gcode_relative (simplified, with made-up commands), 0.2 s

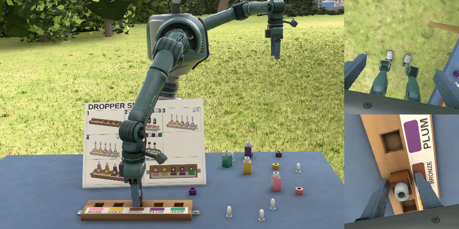R -54 -749 42, 1 0 -100, -1 -100 0, 44. L 461 62 351, 0 0 -100, 0 -100 0, 110. Base. Camera 169 -1948 612, -9 96 -25, 100 8 -4

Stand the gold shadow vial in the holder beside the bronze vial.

T1 G91 G1 X0.0 Y0.2 Z22.8
